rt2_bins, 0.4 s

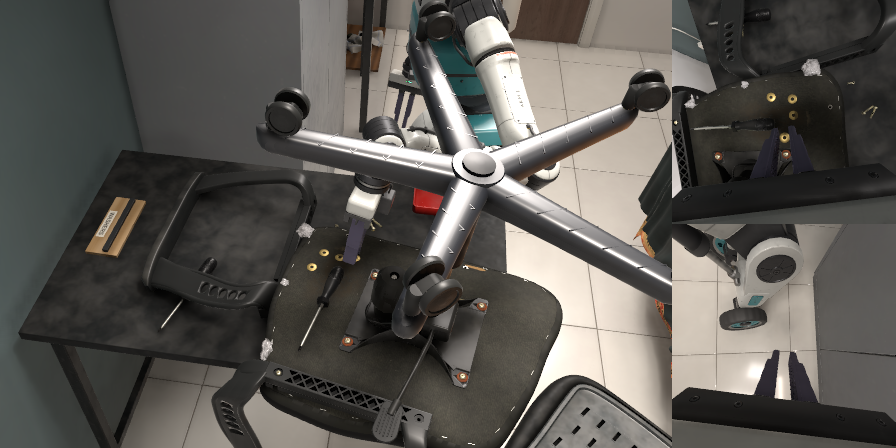R 88 -364 449, 17 24 -96, 94 -34 8, 18. L 306 579 870, 17 8 -98, -33 -93 -13, 18. Base. Camera 383 1456 1845, -4 -70 -72, -100 3 2

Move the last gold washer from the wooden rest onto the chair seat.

0 128 128 128 128 128 128 220 125 117 119 126 156 123 223 128 128 128
